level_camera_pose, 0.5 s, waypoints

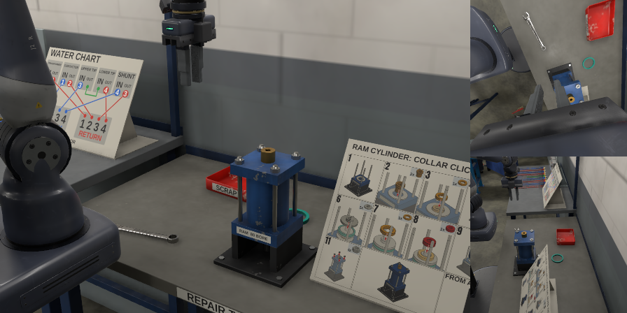R -93 270 1139, 0 100 0, 59 0 81, 25. Base. Camera 665, -1 36 93, 100 2 0
R477568535500600500559500581025 B500500500

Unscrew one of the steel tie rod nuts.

R489576527500600500600500491025
